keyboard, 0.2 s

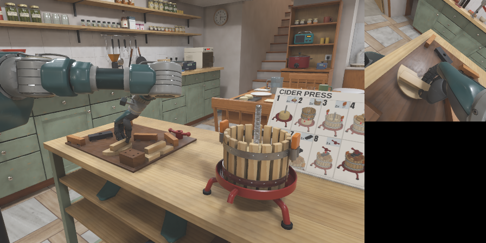R -267 364 980, 0 98 -19, -88 9 46, 20, tips 15 28 124, 21 63 125, 4 64 125, -13 63 121, -27 60 109. Base. Camera 414, -1 28 96, 100 3 0

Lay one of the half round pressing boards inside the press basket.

> d1 r16 s2 x16 thumb 0 2 -1 index 0 -2 0 middle 0 -1 0 ring 0 -1 0
